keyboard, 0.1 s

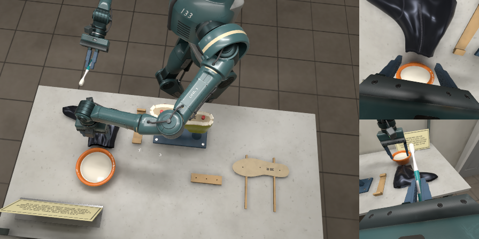R -331 1169 696, -23 41 -88, -97 -12 20, 11. L -289 1228 411, -2 100 -8, 99 1 -10, 85. Base. Camera 1346, 4 93 37, 100 -4 0

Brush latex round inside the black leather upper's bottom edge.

R> r2 x11
